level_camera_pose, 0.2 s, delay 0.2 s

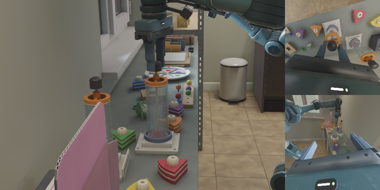R 248 179 1489, -32 7 -94, -91 -30 29, 110. L 25 252 994, 1 100 0, -56 1 -83, 36. Camera 483, -1 32 95, 100 4 0
R562545622468507406409470529110 L506563498501600500444501417036

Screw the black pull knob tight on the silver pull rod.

L506563499501600500461501408036
